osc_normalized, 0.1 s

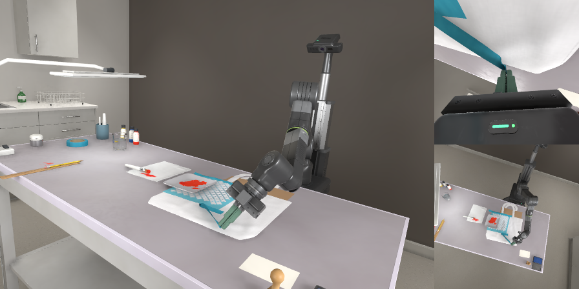R 809 70 31, 54 -37 -75, -1 89 -45, 1. Camera 1458 490 450, -79 -57 -23, -59 80 7

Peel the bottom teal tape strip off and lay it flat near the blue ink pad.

[0.040, 0.026, 0.002, 0.019, -0.013, -0.020, 1.00]
